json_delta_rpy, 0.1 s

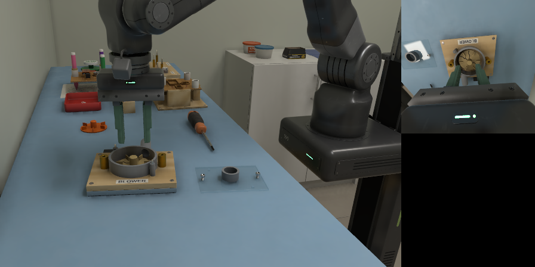R 626 169 907, -1 0 -100, 99 -14 -1, 35. Base. Camera 682 799 1172, -26 -89 -38, -96 27 3

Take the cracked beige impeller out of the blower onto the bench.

{"arm": {"position": {"x": 0.6, "y": 0.7, "z": -10.3}}}
